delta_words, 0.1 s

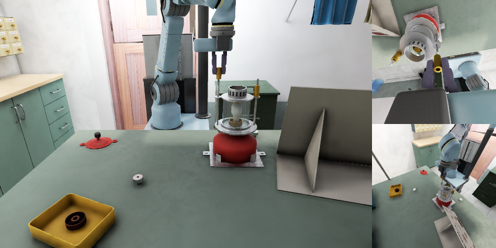R 99 125 700, 0 100 -1, -100 1 6, 14. Base. Camera 405, -1 39 92, 100 3 0

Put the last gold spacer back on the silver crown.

R down 7 tipaway 0 close 14 B500500500
